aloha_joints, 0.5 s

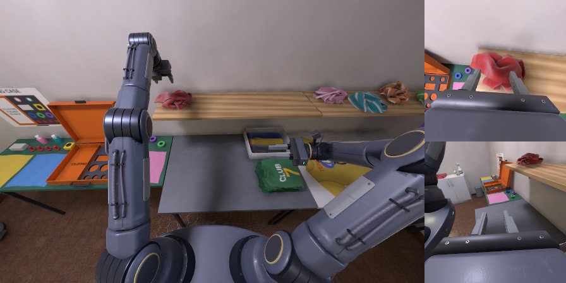R joints 29 25 -9 100 52 89 -137, 425 -256 364, 18 95 -26, 98 -19 0, 36. L joints -15 52 -34 21 8 74 -2, 744 239 525, 59 3 -81, 4 -100 0, 65. Torso joints 592. Base. Head 0 48. Camera 52 -1 844, 67 0 -74, 0 -100 0
[-0.259, 0.905, -0.598, 0.368, 0.145, 1.284, -0.044, 0.59, 0.506, 0.436, -0.163, 1.745, 0.903, 1.556, -2.398, 0.33, 0.592, 0.000, 0.000, 0.000, 0.002, 0.837]

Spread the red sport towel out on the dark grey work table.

[-0.266, 0.769, -0.555, 0.640, 0.143, 1.052, -0.288, 0.57, 0.506, 0.436, -0.163, 1.745, 0.903, 1.556, -2.398, 0.33, 0.592, 0.000, 0.000, 0.000, 0.005, 0.836]
